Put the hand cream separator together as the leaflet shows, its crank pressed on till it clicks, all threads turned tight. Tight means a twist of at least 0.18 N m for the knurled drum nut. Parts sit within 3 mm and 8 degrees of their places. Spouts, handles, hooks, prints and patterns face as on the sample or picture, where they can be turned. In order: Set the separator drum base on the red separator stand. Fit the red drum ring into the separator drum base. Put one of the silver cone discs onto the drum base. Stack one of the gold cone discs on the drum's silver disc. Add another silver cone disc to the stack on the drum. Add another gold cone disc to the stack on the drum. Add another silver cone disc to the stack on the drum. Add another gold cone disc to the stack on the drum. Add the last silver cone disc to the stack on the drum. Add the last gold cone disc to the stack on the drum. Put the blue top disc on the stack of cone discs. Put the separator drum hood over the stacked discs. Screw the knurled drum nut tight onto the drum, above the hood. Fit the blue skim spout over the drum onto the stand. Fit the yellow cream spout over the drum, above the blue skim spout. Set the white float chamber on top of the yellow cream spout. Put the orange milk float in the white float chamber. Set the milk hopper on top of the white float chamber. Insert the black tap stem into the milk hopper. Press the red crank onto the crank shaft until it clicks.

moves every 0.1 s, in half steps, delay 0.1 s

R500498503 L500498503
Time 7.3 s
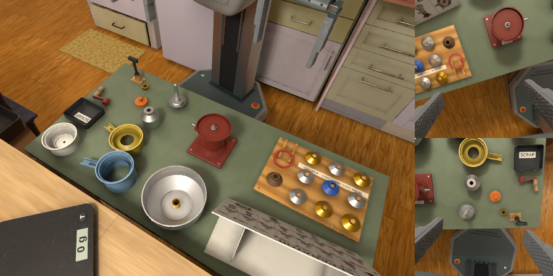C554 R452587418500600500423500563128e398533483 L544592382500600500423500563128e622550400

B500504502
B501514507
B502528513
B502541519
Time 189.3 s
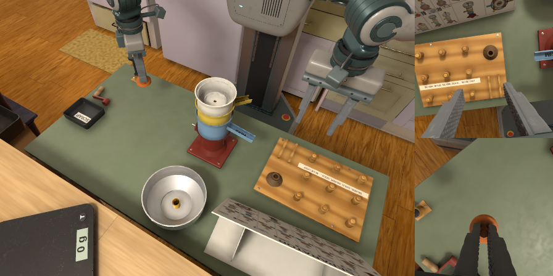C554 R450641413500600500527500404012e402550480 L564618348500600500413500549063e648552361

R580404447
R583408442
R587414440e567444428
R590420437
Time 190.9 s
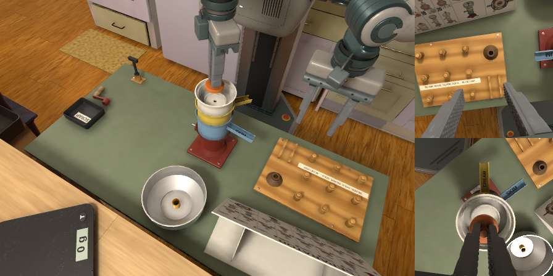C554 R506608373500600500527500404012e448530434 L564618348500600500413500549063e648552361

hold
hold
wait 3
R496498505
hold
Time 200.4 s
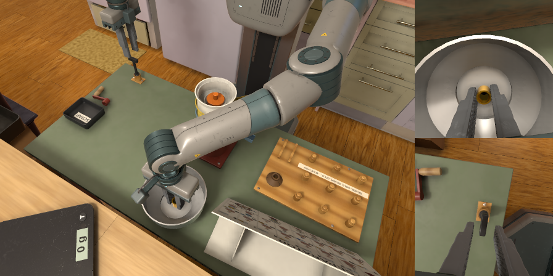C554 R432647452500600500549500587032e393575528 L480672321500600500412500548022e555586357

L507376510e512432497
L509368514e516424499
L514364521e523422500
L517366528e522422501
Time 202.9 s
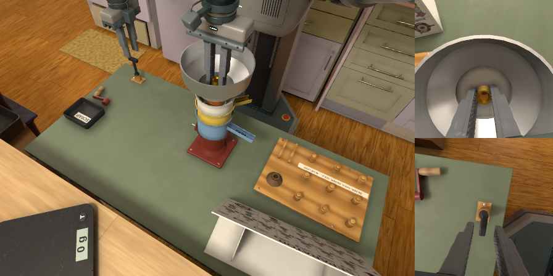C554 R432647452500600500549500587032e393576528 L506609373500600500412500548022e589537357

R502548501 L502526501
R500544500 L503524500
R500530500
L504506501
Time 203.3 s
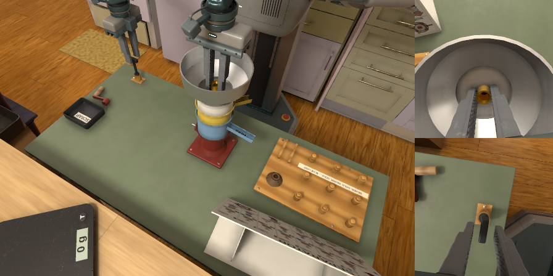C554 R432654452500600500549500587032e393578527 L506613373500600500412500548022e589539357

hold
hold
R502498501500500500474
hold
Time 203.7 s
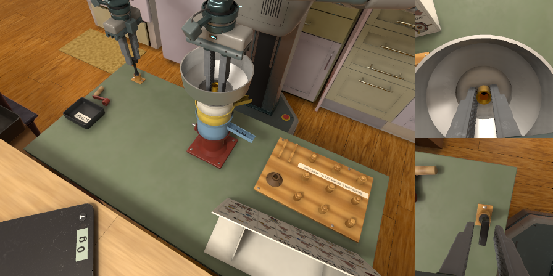C554 R432655452500600500549500587032e393579527 L506614373500600500412500548022e589539356

hold
hold
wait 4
R504482501 L503500502500500500513
R504466501e500480500
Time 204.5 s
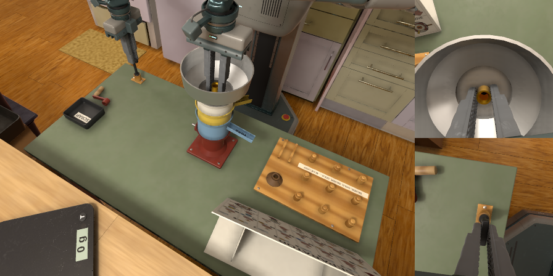C554 R432655452500600500549500587011e393579527 L506614373500600500412500548022e589539356

R503450500e501476498
R504440498 L503496500
R512424491 L503478500
R522408481 L503458500
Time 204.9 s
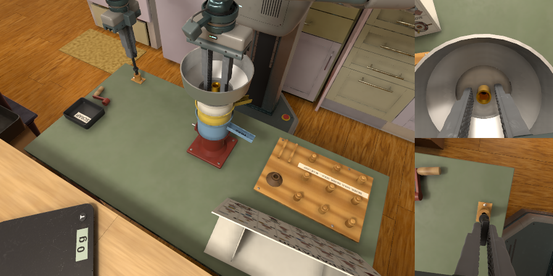C554 R432648452500600500549500587011e393576527 L506614373500600500412500548035e589539356

R535394466 L510428497
R548386453 L522406494e521460518
R555384444e507426410 L543398482e544456518
R562386437e513418402 L566402475
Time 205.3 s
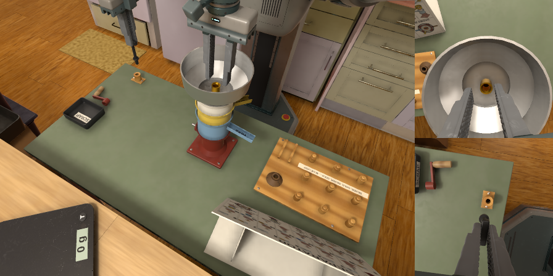C554 R437631446500600500549500587011e393569520 L507602372500600500412500548035e591535358

R565388434 L590424463
R569392432 L607448457
R571396428 L618478453
R572400427 L622498451
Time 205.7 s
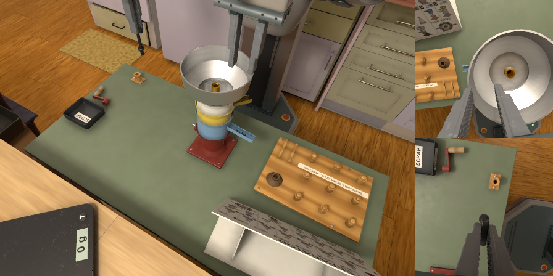C554 R447612435500600500549500587011e396555504 L521590366500600500412500548035e604530360

R574402425e547424400 L622516451e614534498
R575404424e553424402 L620526453
R576406422e559428404 L618536453
R577410420e563434405 L615542456500500500540
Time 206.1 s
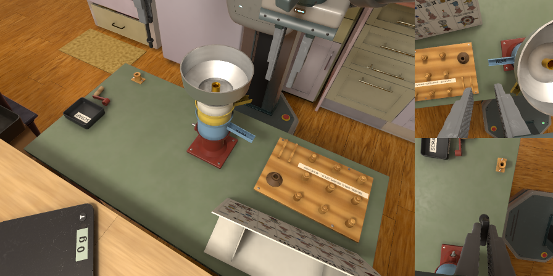C554 R459596423500600501549499587011e403542488 L541593358500600500412500548035e623535359

R578414419e569438407 L607548457500500500540
R579418417e575440409 L595546463500500500534
R582420417 L574540471
R583424415 L556530479
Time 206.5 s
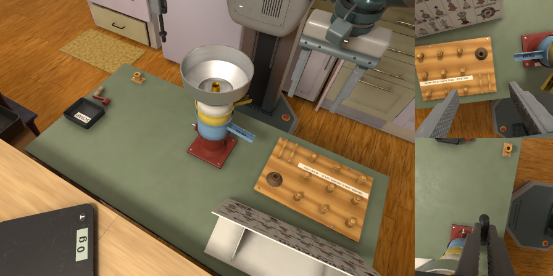C554 R472582409500600501549499587011e414531472 L558601350499600500412499548080e641544361

R586430412 L533518490
R585438409
R588450406
R589464404e605478413
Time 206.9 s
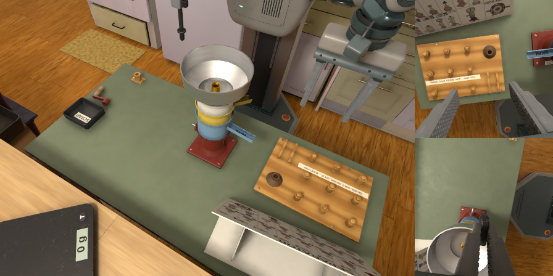C554 R485572395500600501549499587011e429523457 L564604348499600500412499548080e648548362

R591494405
R587524410
R568562429
R547586450497502498500
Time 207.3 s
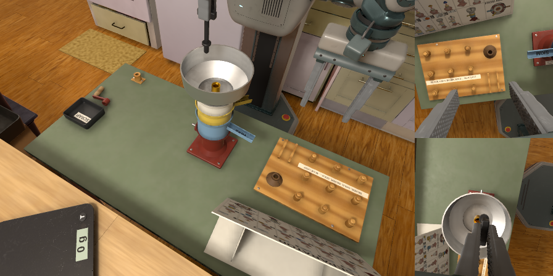C554 R501570378500600501549499587011e446521442 L564604348499600500412499548080e647548362

R525586474
R510572490 L498496503
R503542500
R502520501
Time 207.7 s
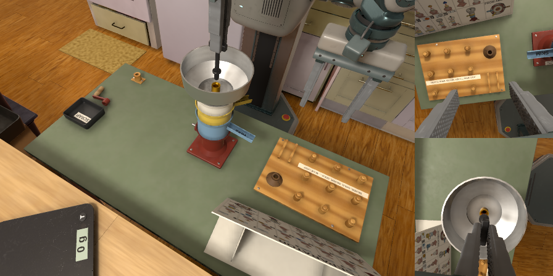C554 R506584372501600500550500587011e449528435 L564604348500600500412500548080e647548362

hold
hold
hold
hold
hold
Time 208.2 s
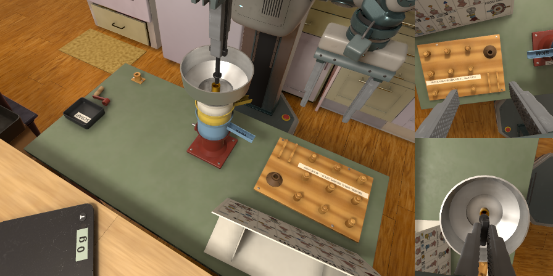C554 R506586372501600500550500587011e448529435 L564604348499600500412499548080e647548362

R499498504
R495498506 L496498505
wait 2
L498498503
hold
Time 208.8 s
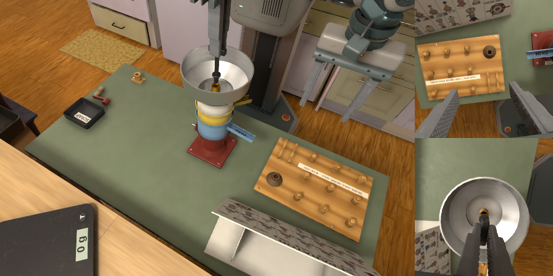C554 R506586373501600500550500587011e448529435 L564604348499600500412500548080e647548362

hold
R500508503
R500518503
R500528503
R499528504
R499528504e499508494
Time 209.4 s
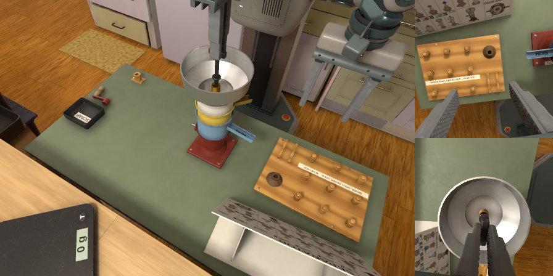C554 R506588373501600500550500587011e447530435 L564604348499600500412499548080e647548362

R499526504e502506494
R500526503e499510494
R500524503
R499522504500500500500
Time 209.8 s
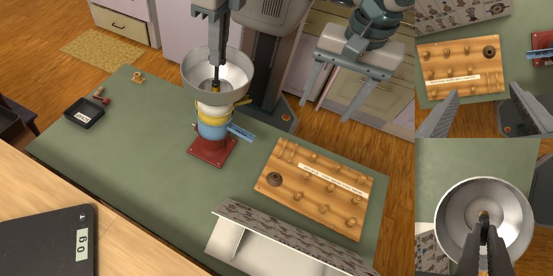C554 R506592373501600500550500587011e447531434 L564604348499600500412499548080e647548362

R499522504
hold
hold
hold
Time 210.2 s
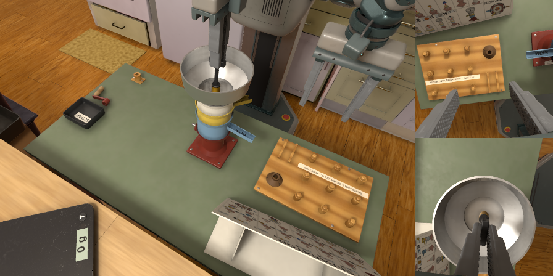C554 R506593373500600499550501586011e446531434 L564604348499600500412499548080e647548362

hold
hold
R499510502
R499502502
R499500502
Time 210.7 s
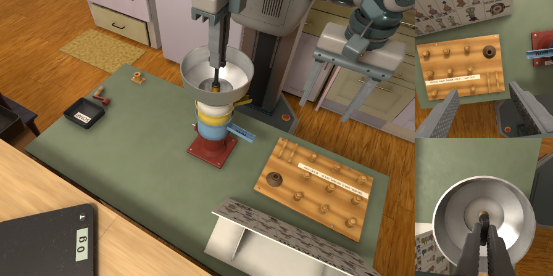C554 R506593373500600499550500586011e446532434 L564604348499600500412499548080e647548361

R499500504500500500513
R499500504
hold
hold
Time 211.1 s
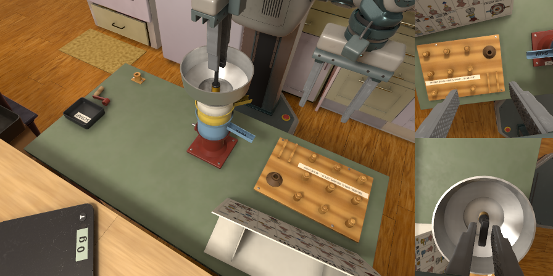C554 R506594373500600500550500586024e447532434 L564604348499600500412499548080e647548362

R500494503
R498476503502500501500
R492456507502498504500
R468442519506498509500
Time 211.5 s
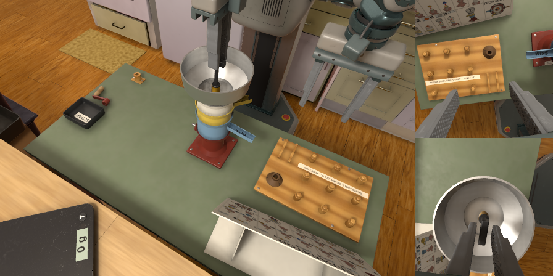C554 R506592373500600500550500586024e447531434 L564604348499600500412499548080e647548362

R442444534508496513500
R412476547510496517500
R395516557511496518500
R388552559512496521500e443516532
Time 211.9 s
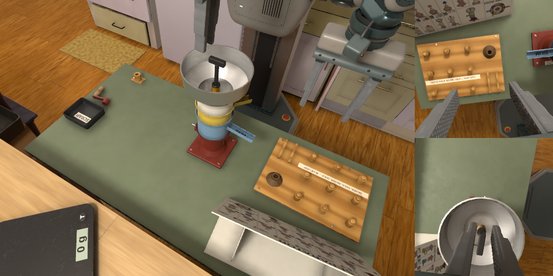C554 R496585378493600504548500587024e446527438 L564604348499600500412499548080e647548362

R388570559512496521500e443524530
R395578557512494521500e445528526
R398582556512494521504e448534523
R399588555512494521500e450538520
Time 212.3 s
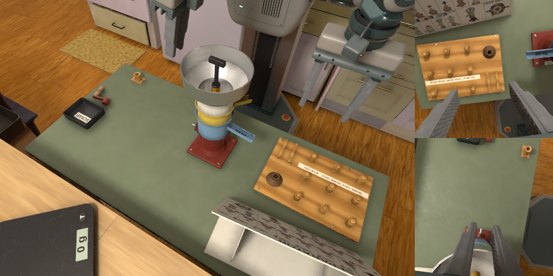C554 R478596387481598510546500589027e436530444 L564604348499600500412499548080e647548362

R400590553512496521500
R402590551512496521500
R404590551510496523500
R404592551510496523500
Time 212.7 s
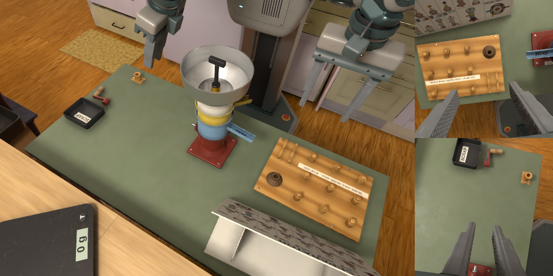C554 R462611395469594516544499590028e428536447 L564604348499600500412499548080e647548362

R406592549509496522500
R406594549510496520500e465544514
R407594548509494522500e466548512
R408594549509494522500e470548510
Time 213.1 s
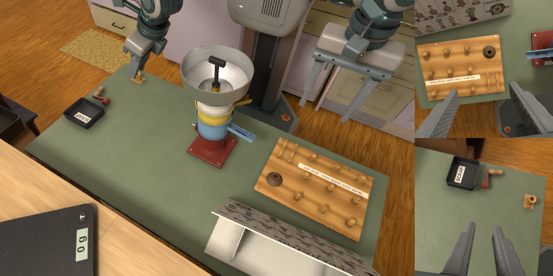C554 R446627403457588520542499591028e421544450 L564604348499600500412499548080e647548362

R410594547509494522500
R408596546509496522500
R408596546509496522500
R409596545509496522500
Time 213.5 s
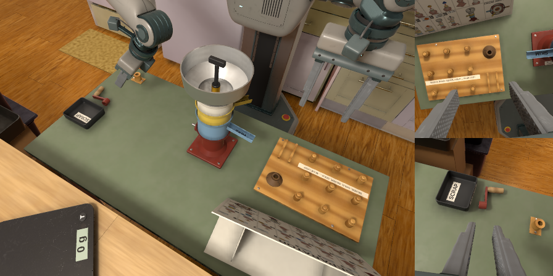C554 R431643410446581523539499592028e416552452 L564604348499600500412499548080e647548362

R411594546509494522500
R413588543507494520500
R421582539507494520500
R434566531505496516500e490546500
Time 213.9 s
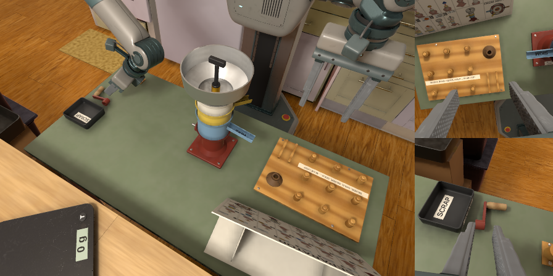C554 R416659417436572526536499593028e412563453 L564604348499600500412499548080e647548362

R449550524503498512500e494534498
R469526514e500518497
hold
R496502502
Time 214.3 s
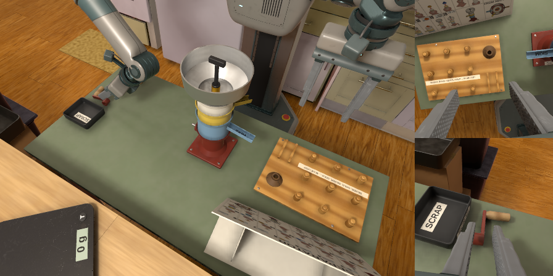C554 R408667421431567527535499594028e410569453 L564604348499600500412500548080e647548362

hold
R500498503500500500500
hold
R495504504
R485516506
R472528511
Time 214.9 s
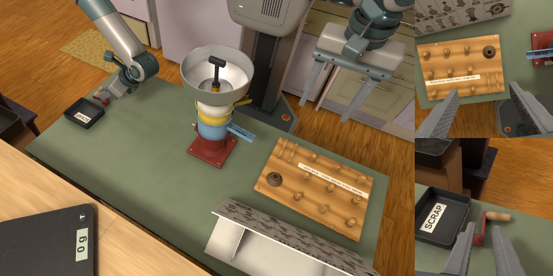C554 R408667421431567526535500594028e410569454 L564604348499600500412499548080e647548362

R464538515
R461538516e480538523
R466534515e477544530
R476522512e481538526
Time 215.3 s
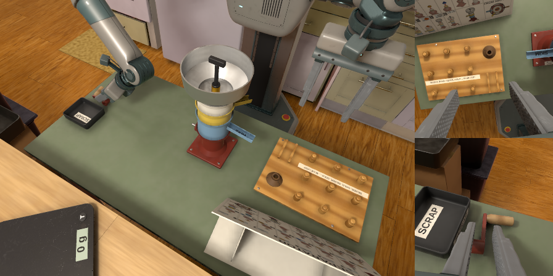C554 R403672423431567527535499593028e408573456 L564604348499600500412499548080e647548362

R486512509
hold
R499500502
hold
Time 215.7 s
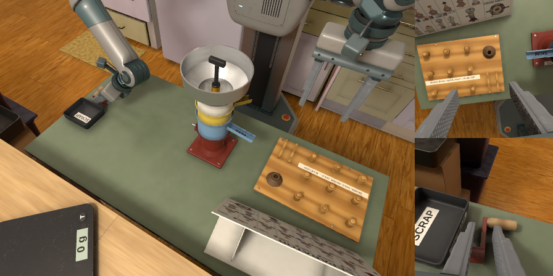C554 R399676424431567526535500594028e405577460 L564604348499600500412500548080e647548362

R502498501500498500472
hold
hold
hold
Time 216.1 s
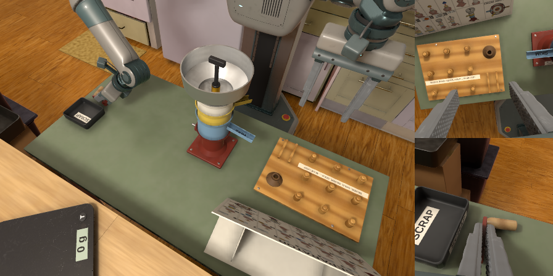C554 R399676424431567526535499594006e405577460 L564604348499600500412500548080e647548362

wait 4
R501498498
hold
hold
hold
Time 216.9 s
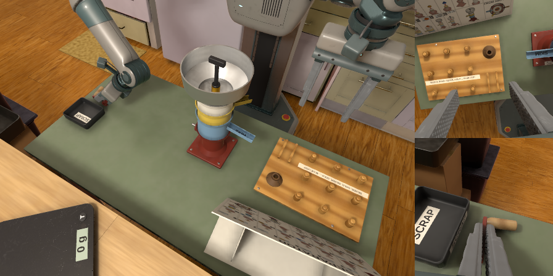C554 R399676424431567526535500594006e406577459 L564604348499600500412500548080e647548362

R502480501
R504464501501498496500
R515450494505490486500
R530452487510484477500
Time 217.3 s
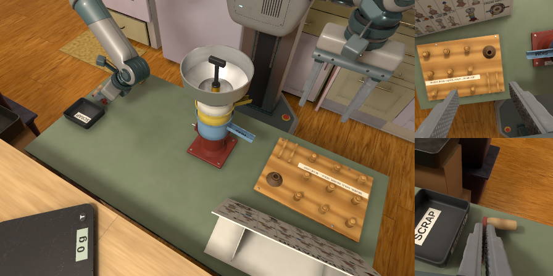C554 R400673424431568526534499594006e405576460 L564604348500600500412500548080e647548362

R546462479511478468500
R559472472514476465500
R567484468513474462500
R569490464513472462500
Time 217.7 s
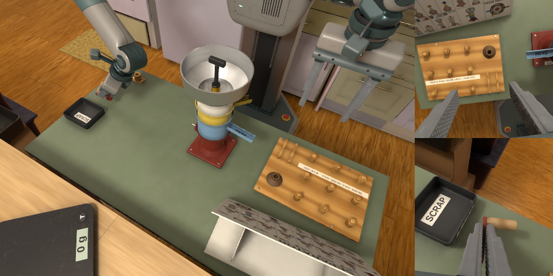C554 R407667420441578523521488597006e404570463 L564604348499600500412500548080e647548362

R571496466513472462500
R572498467513472462500
R572500467513474462500
R572502467513474462500e512504477
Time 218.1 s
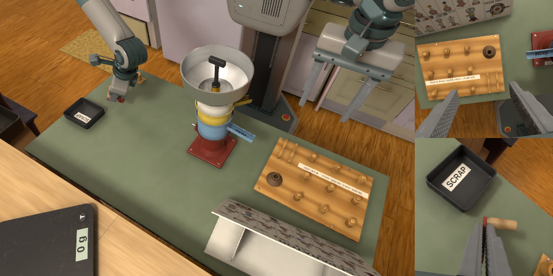C554 R419666414455587521502478597006e405568462 L564604348499600500412500548080e647548362

R572502467513474462500e512506477
R572502467513474462500e512508477
R573504470513474462500e514514475
R573504470513474462500
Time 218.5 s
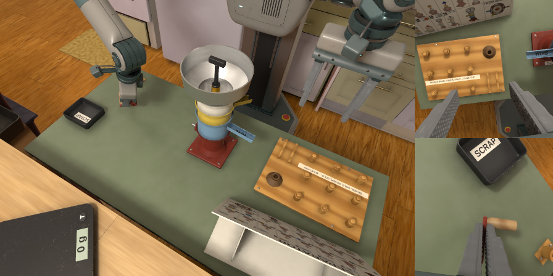C554 R429667409470593522484472595006e407569459 L564604348499600500412500548080e647548362

R573506470513474462500
R574504468512472461500
R573506470512472461500
R572504471513474462500
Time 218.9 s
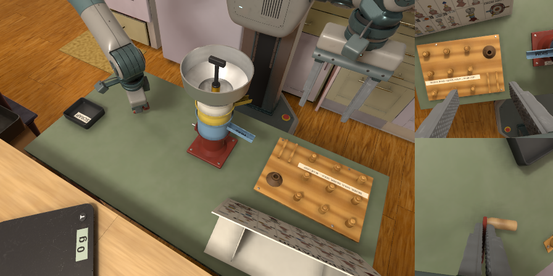C554 R443668403489596527461471588006e410572454 L564604348499600500412499548080e647549362

R572504471513474462500
R572504471513474462500
R572504471513474462500
R570504473513474462500e537542450
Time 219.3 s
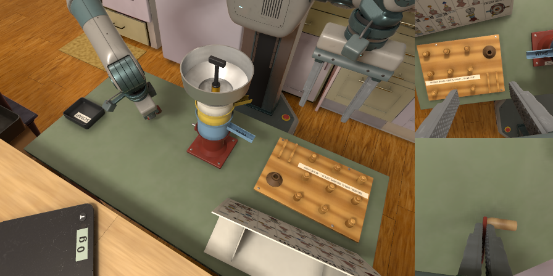C554 R455669398505594534443475578006e413578448 L564604348499600500412500548080e647549362

R572502471513474462500e544544448
R570502473513472462500e547542450
R572502474513472462500
R570500473512474464500
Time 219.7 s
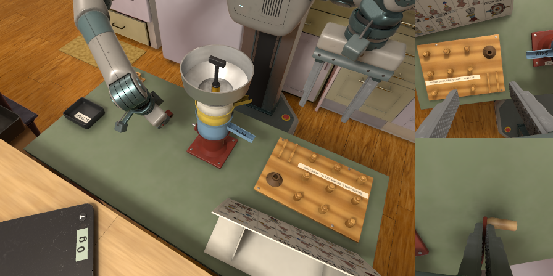C554 R466670393519588543427484566006e420585440 L564604348500600500412500548080e647548362

R566500475511476466500
R561500476510478467500
R549498482509480472500
R538496486507486480500
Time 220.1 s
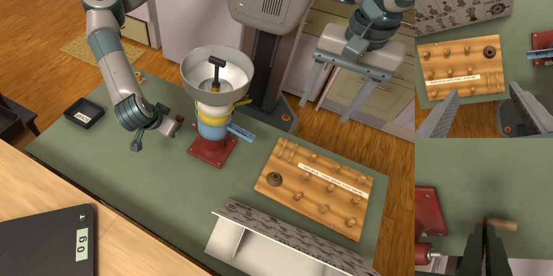C554 R477670388529580552416495554006e429593432 L564604348499600500412500548080e647547361

R522496494504492488500
hold
hold
hold
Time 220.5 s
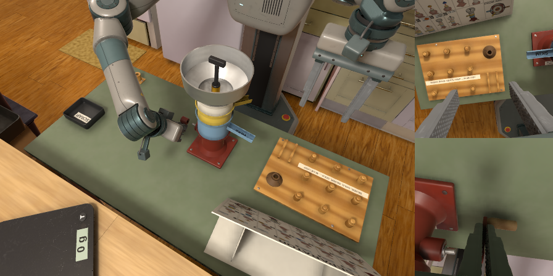C554 R481670386532577555413500550006e434596428 L564604348499600500412499548080e647547361

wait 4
R498498503
hold
hold
R500498503500498500500
hold
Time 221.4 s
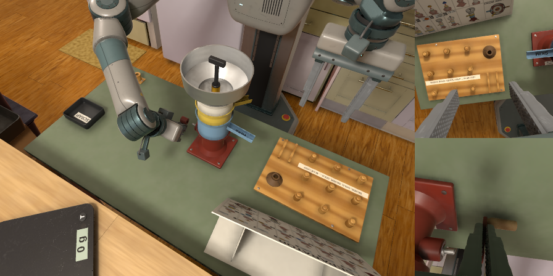C554 R481670387532577555413500550006e434596428 L564604348499600500412499548080e647547361

hold
R512498494
R524498488
R529498484
